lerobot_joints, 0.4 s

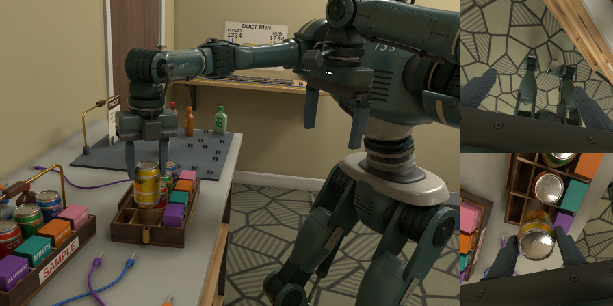R joints 85 7 -79 49 -100 94 134, 598 -64 972, 0 1 -100, -100 5 0, 52. L joints 107 46 -84 127 -69 97 -97, 321 145 1092, 0 0 -100, 0 -100 0, 110. Torso joints 411. Base. Camera 836 671 1304, -47 -81 -35, -87 48 6
{"right_j1.pos": 84.7, "right_j2.pos": 7.1, "right_j3.pos": -78.9, "right_j4.pos": 49.0, "right_j5.pos": -100.5, "right_j6.pos": 94.0, "right_j7.pos": 134.2, "right_grip.pos": 47, "left_j1.pos": 107.4, "left_j2.pos": 46.0, "left_j3.pos": -84.0, "left_j4.pos": 127.4, "left_j5.pos": -69.0, "left_j6.pos": 97.0, "left_j7.pos": -96.5, "left_grip.pos": 100, "t1.pos": 410.7, "forward.pos": 0.0, "left.pos": 0.0, "turn_left.pos": 0.0}

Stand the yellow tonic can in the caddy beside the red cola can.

{"right_j1.pos": 83.4, "right_j2.pos": 7.2, "right_j3.pos": -79.4, "right_j4.pos": 49.1, "right_j5.pos": -101.0, "right_j6.pos": 92.6, "right_j7.pos": 133.9, "right_grip.pos": 43, "left_j1.pos": 107.4, "left_j2.pos": 46.0, "left_j3.pos": -84.0, "left_j4.pos": 127.4, "left_j5.pos": -69.0, "left_j6.pos": 97.0, "left_j7.pos": -96.6, "left_grip.pos": 100, "t1.pos": 410.8, "forward.pos": 0.0, "left.pos": 0.0, "turn_left.pos": 0.0}
